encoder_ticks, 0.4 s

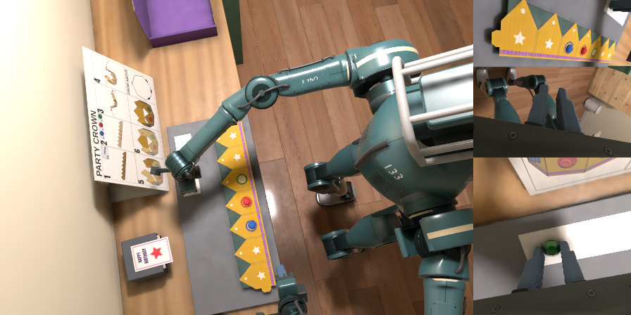R joints 85 5 -120 36 -68 70 -152, 616 -124 27, 0 -1 -100, 0 -100 1, 24. L joints 106 71 -120 111 -52 53 -159, 404 215 155, 0 -65 -76, 0 -76 65, 14. Torso joints 395. Base. Camera 474 257 1379, -1 -30 -95, -98 20 -5
3018,2103,688,2456,1273,2839,321,24,3253,2855,686,3312,1462,2655,237,14,395,0,0,2048

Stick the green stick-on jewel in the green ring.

3018,2101,689,2456,1274,2838,320,14,3253,2855,686,3312,1462,2655,237,14,395,0,0,2048
